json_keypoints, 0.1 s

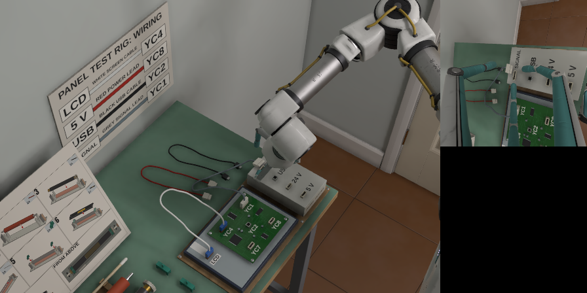R 512 -248 91, 34 -35 -88, -74 47 -47, 60, tips 0 -51 199, 25 14 199, -25 14 199. Base. Camera 142 731 1437, 29 -56 -78, -89 -46 0
{"arm": {"points": [471.3, -206.5, 196.2, 541.4, -266.9, 110.1, 482.0, -229.3, 72.3], "thumb": [0.0, -51.2, 199.5], "index": [25.0, 14.1, 199.3], "middle": [-25.1, 14.4, 199.2]}, "base": [0.0, 0.0, 0.000]}

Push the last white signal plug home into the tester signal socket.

{"arm": {"points": [482.3, -196.4, 197.3, 539.9, -272.8, 114.6, 490.3, -224.3, 74.2], "thumb": [0.0, -51.6, 199.7], "index": [25.3, 14.2, 199.4], "middle": [-25.1, 14.7, 199.0]}, "base": [0.0, 0.1, 0.000]}
